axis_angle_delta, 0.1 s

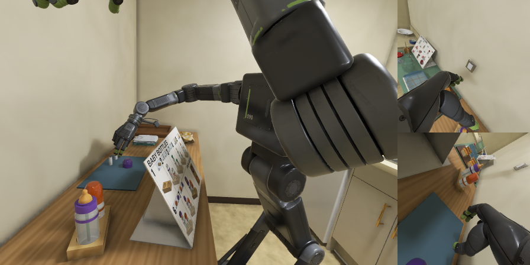R 534 -353 957, 36 -11 -92, 31 95 0, 60, tips 15 9 124, 24 84 125, 6 84 125, -10 40 66, -21 39 60. L 546 188 1404, 54 -61 -58, -69 -71 12, 96, tips 15 12 123, 21 -106 124, 4 -106 125, -13 -107 122, -28 -104 102. Base. Camera 474 530 1300, -33 -91 -26, -94 32 9

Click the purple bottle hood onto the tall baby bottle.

right position: -1.2 -5.5 -2.4; rotation: 0.01 0.01 -1.00 6.0; gripper: 5.9; thumb: 0.0 0.0 0.0; index: 0.0 0.0 0.0; middle: 0.0 0.0 0.0; ring: 0.0 0.0 -0.1; little: 0.0 0.0 0.0
left position: 0.0 0.0 0.0; rotation: -0.99 0.11 0.10 0.1
base: 0.0 0.0 0.0
